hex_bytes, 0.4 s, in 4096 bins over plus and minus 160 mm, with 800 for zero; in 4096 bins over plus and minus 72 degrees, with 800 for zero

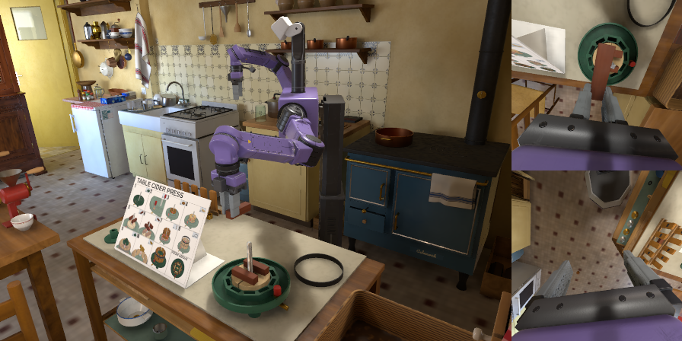R -105 307 1944, 0 100 0, -14 0 -99, 94. L -93 486 968, 0 100 1, 77 1 -64, 23. Base. Camera 794, -1 35 94, 100 4 0

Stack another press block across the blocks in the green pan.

8008008008008008000007F3819C47800800800FFF800800800
